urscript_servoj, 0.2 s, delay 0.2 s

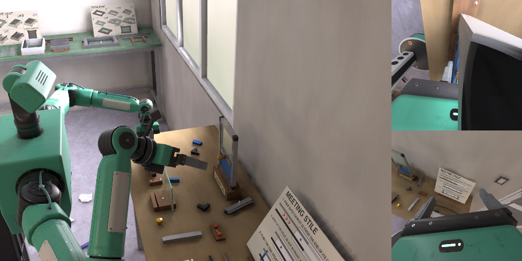R joints 75 73 -17 127 -95 94 11, 472 -367 635, 83 17 -54, 41 -84 36, 110. L joints 35 79 -49 95 90 -76 101, 495 535 133, 0 -18 -98, 100 0 0, 21. Torso joints 777. Base. Camera 259 -1249 1253, 22 84 -50, 97 -26 -1
servoj([1.3062, 1.2717, -0.3052, 2.2246, -1.6604, 1.6395, 0.1886]) # right
rq_move(0) # right
servoj([0.6174, 1.3706, -0.8492, 1.6562, 1.5681, -1.3224, 1.7669]) # left
rq_move(206) # left
set_torso([0.777])
set_base([0.000, 0.000, 0.0000])

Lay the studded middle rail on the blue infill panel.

servoj([0.6692, 1.4103, -0.8041, 1.7001, 1.6065, -1.4097, 1.7900]) # left
rq_move(195) # left
